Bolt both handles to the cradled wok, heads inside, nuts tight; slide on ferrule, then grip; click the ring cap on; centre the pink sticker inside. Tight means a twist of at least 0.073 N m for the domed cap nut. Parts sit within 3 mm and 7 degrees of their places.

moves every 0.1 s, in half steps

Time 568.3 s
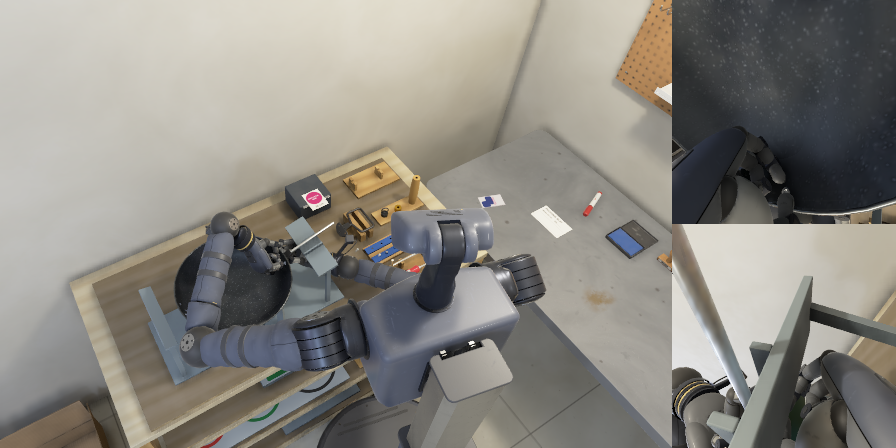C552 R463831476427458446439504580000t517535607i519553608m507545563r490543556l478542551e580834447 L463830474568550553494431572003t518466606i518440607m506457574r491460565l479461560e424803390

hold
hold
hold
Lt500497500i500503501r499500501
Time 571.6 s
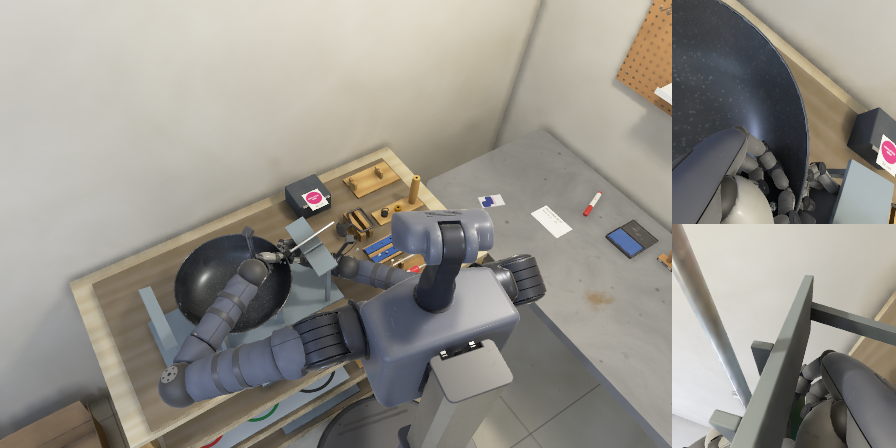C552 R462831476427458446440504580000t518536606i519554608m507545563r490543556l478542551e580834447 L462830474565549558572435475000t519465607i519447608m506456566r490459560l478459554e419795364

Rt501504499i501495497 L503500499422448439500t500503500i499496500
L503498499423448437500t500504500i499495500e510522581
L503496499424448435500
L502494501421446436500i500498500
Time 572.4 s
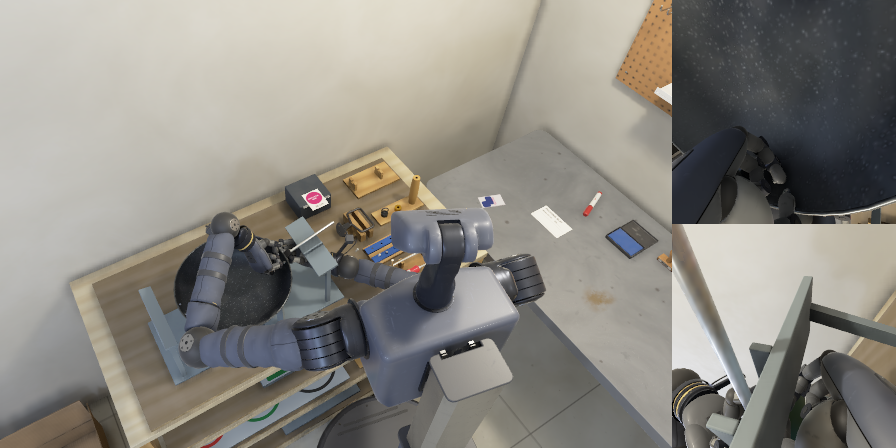C552 R462831476427458446439504579000t518536607i519553608m507545563r490543556l478542551e580834447 L463830474568550553495431572003t518467606i518440607m506458572r490460564l478461558e424803390

Li499499501r500500502l501500501
Lr500500501l501500501
Ll500500501
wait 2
Lt500499500m500500501r500500501l500500501
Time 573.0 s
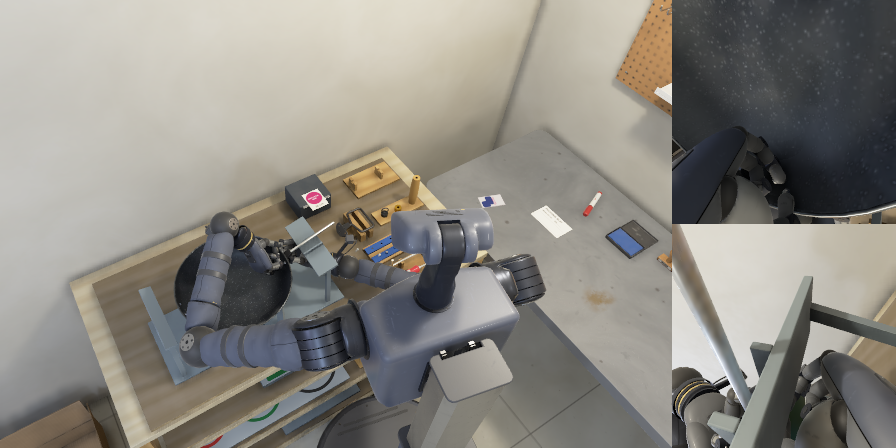C552 R463831476427458446439504579000t518536607i519553608m507545563r490543556l478542551e581834447 L463830474568550553494431572003t518467606i518440608m507457573r490460565l478461559e424803390

Lt500495500i501504500
hold
Lt500501500i501505500
Li500505500
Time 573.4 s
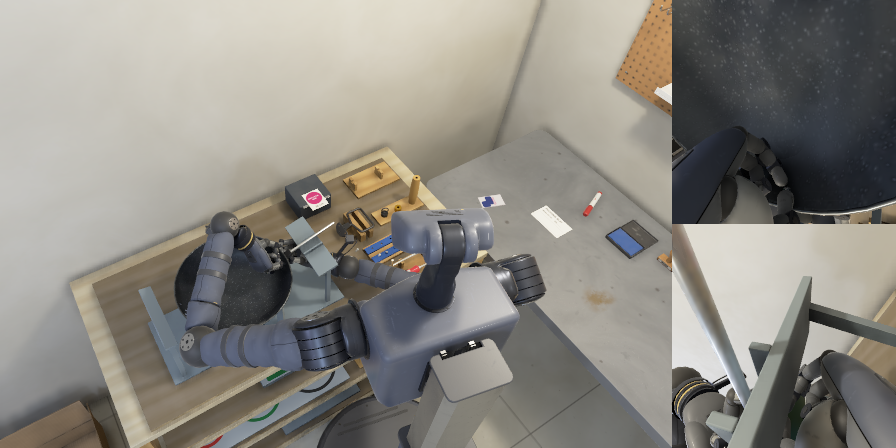C552 R463831476427458446439504580000t518536607i519553608m507545563r490543556l478542551e581834447 L463830474568550553494431572000t518464607i519444608m507457574r490460566l478461560e424803390

Li500505500
Lt500500499i500500499
L502500501t500496498i500501498m500500499r500500498l501500498
Lm500500497r500500497l501500497
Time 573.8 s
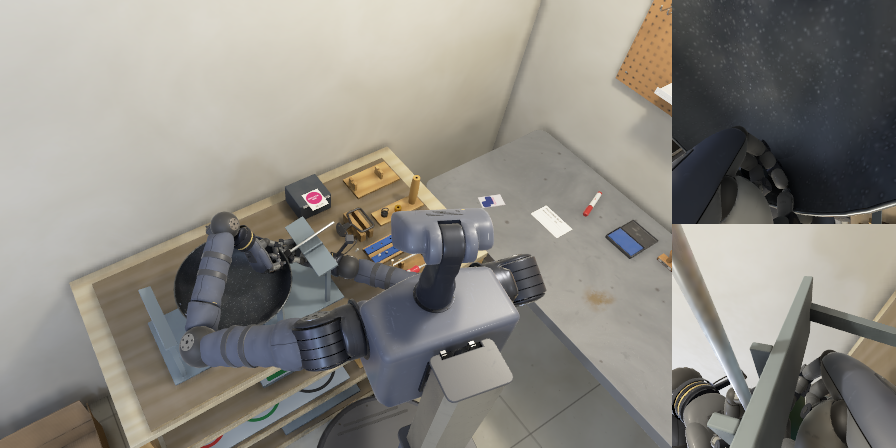C552 R463831476427458446439504579000t518536607i519553608m507545563r490543556l478542551e580834447 L463830474568550553495431572000t518465605i519446607m507457573r490460565l479461559e424803390

Lt500496499i500503499
Lm500500497r500500497l500500497
Lm500500497r500500497
Ll500499498
L502502501521514516500m500499498r500499498
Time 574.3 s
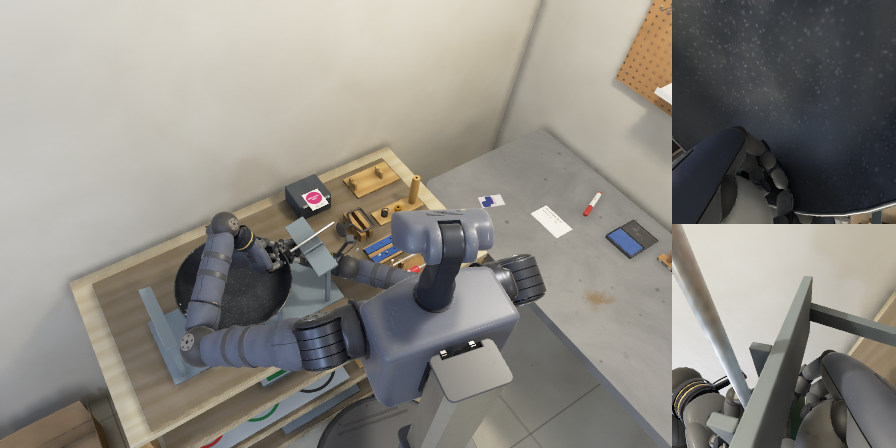C552 R463831476427458446439504579000t518536607i519553608m507545563r490543556l478542551e580834447 L463830474568550553495431572000t518465606i519446607m507457569r490460561l479461555e424803390

L500502500553536544500
L501502498574550560500
L501502498579554564500
L500502500580554567500
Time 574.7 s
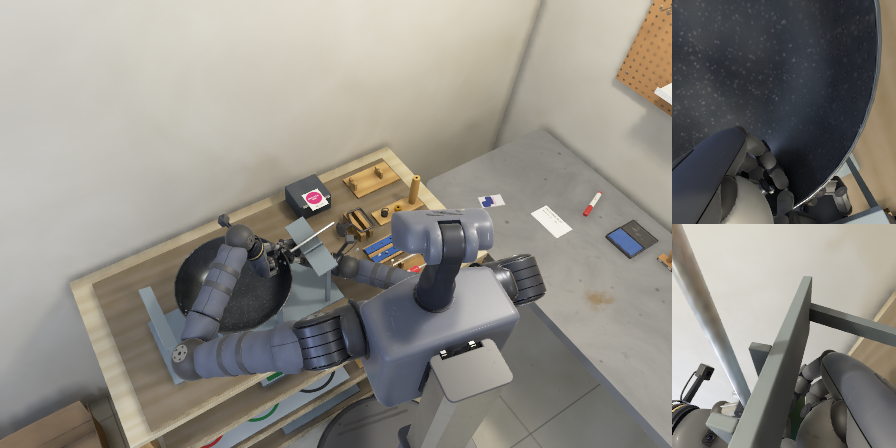C552 R463831476427458446439504579000t518536607i519553608m507545563r490543556l478542551e580834447 L463830474566550555543414527000t518465606i519447607m507456568r490459560l479460555e421800379

L499502502580554567500
L499502502578554566500
L499502502578554566500
L501502498559542549500e498476446
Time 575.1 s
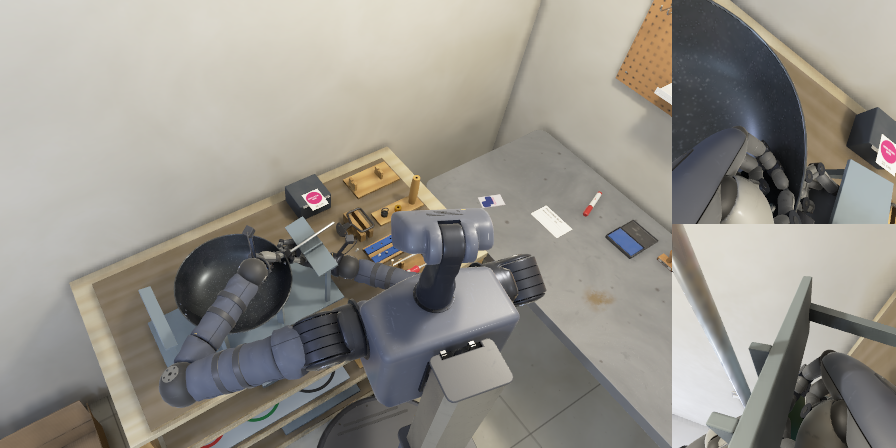C552 R463831476427458446439504579000t518536607i519553608m507545563r490543556l478542551e580834447 L462830475564549558576450459000t519465606i519447607m507456568r490459560l479460555e419795363

L503502497528520521500
L503502499506504505500
hold
hold
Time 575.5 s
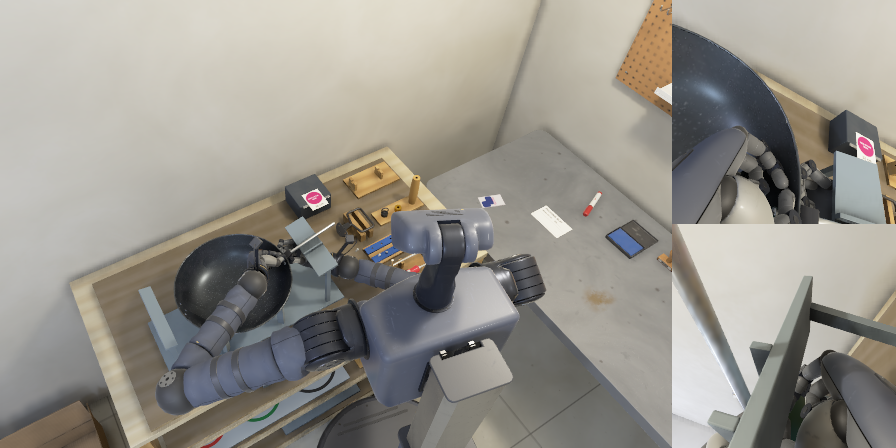C552 R463831476427458446439504579000t517535607i519553608m507545563r490543556l478542551e581834447 L462830475565549558576464446000t519465606i519447607m507456568r490459560l479460555e419793360

hold
L501502498495496496500
L500502500472478474500t499498499i500501499
L501502498444460453500t500501500i500499500
L501502498430452442500t501502500i500498500
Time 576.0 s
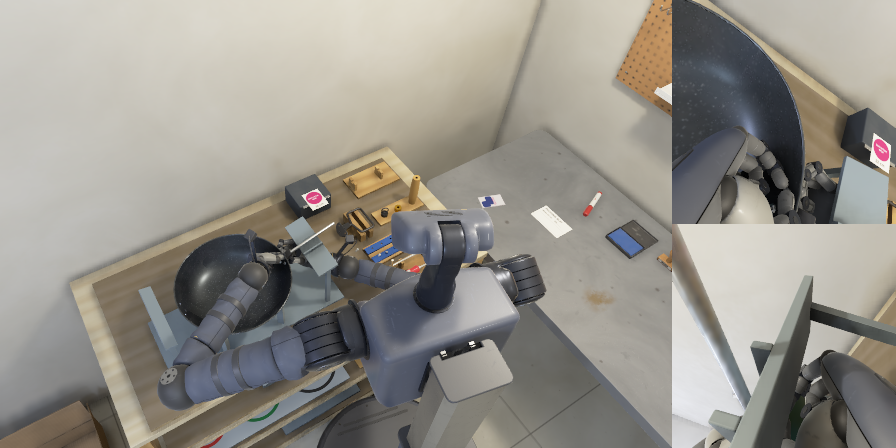C552 R463831476427458446439504580000t517535607i519553608m507545563r490543556l478542551e580834447 L462830474565549558574441467000t519465606i519446607m507456568r490459560l479460555e419795364

L501500498423448437500t500503500i499497500e506524579
L503498499421446436500t500503500i499497500
L503496499421448436500
L503496499421448436500t499499500i499496500m500500502r500500502l500500502
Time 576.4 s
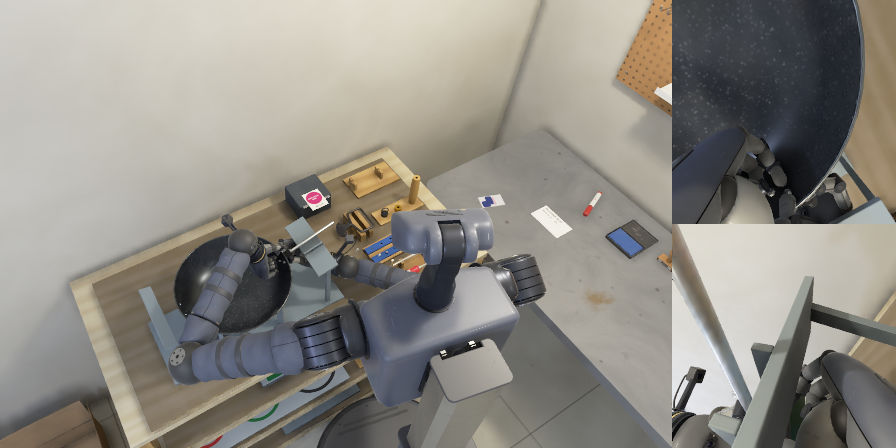C552 R462830476427458446439504579000t518535607i519553608m507545563r490543556l478542551e580834447 L463830474566551555538414534004t519468606i519443607m507456568r490459560l479460555e421800380

L503494499425450438500m500501503
L504496502445464456500i500497501m500501504
L503500503471480476500i500499501m500501503r500500502l500500502
L502502501489492491500
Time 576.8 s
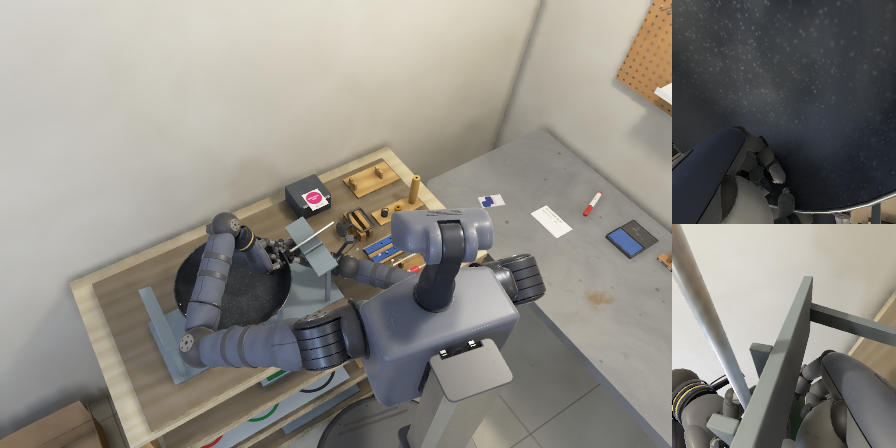C552 R462831476427458446439504579000t518535607i519553608m507545563r490543556l478542551e581834447 L463830474568550553496430571003t518467606i518440607m507457572r491459563l478460557e424803390

L503500499m499499502r500500502l500500502
Lr500500502
Lt499500501i499499501l500501501
hold
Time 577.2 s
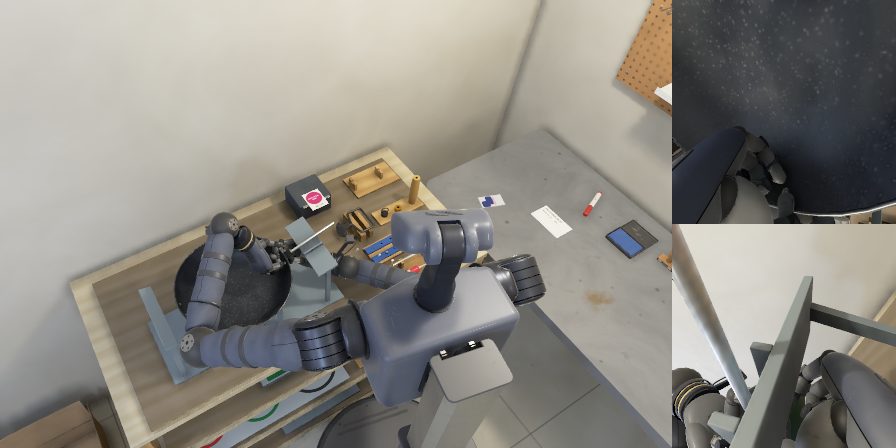C552 R463831476427458446439504579000t518535607i519553608m507545563r490543556l478542551e581834447 L463830474568550553494431572003t518467606i518440607m506456573r491459565l478460559e424803390

hold
Ll501500500
hold
Lt500501500
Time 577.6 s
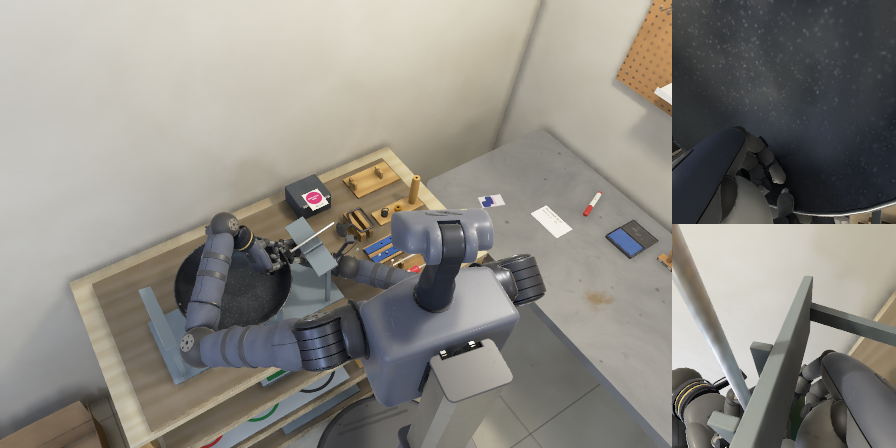C552 R463831476427458446439504580000t518535607i519553608m507545563r490543556l478542551e581834447 L463830474568550553494431572003t517467606i518440608m506456573r491459565l479461559e424803390

Li499498501
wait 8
Lt501501501
hold
Li500499501m500500501r500501501l500500501
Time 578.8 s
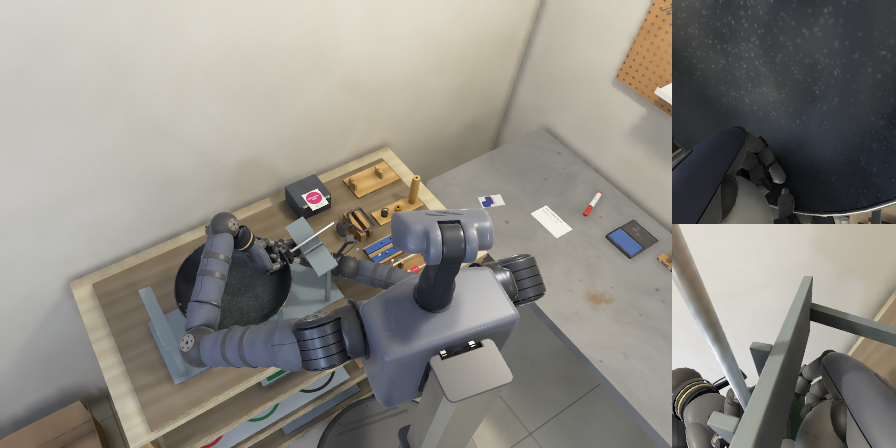C552 R463831476427458446439504580000t518535607i519553608m507545563r490543556l478542551e581834447 L463830474568550553495431572004t518467606i518440608m506456573r491459565l479461559e424803390

Lt500496500i500504500
Lt500495500i501505500
Li501505500
Lt500502500i501505500
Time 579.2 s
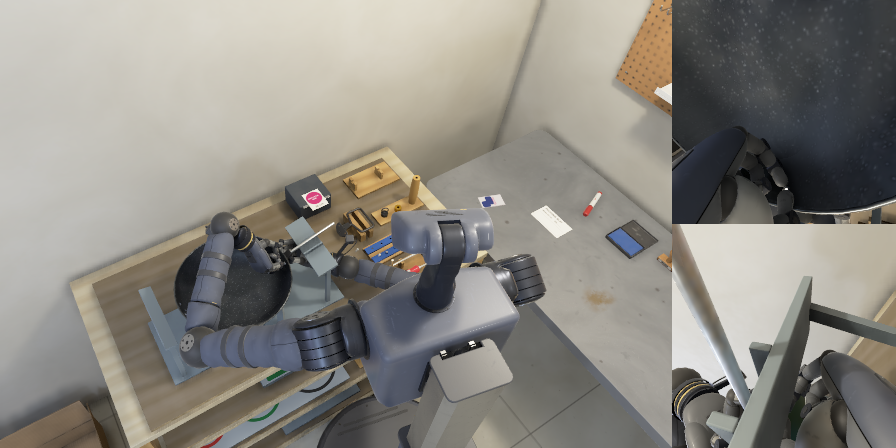C552 R463831476427458446439504580000t517535607i519553608m507545563r490543556l478542551e581834447 L463830474568550553494431572000t518464607i519445608m506456574r491460566l479461560e424803390

Li500505500
Lt500500499i500501499l500500499
Lt500496498i500501498m500500498r499500498l500500498
Lm500500497r500500497l500500497
